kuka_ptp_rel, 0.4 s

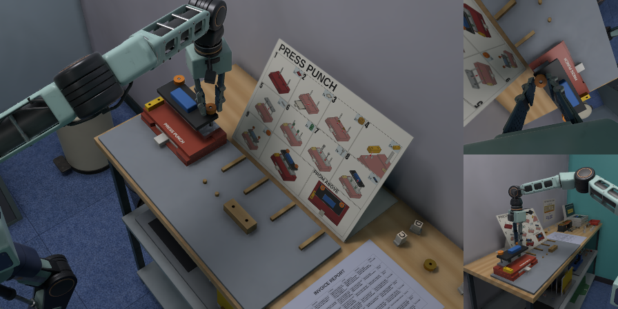R joints 22 60 58 67 132 -77 131, 647 70 137, 0 1 -100, -99 16 0, 29. Torso joints 369. Base. Camera 210 -821 1117, 31 56 -76, 87 -49 0

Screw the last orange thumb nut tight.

PTP_REL {A1 -2.36, A2 -3.13, A3 -6.76, A4 0.64, A5 5.75, A6 3.20, A7 35.76}
GRIP(44.3)
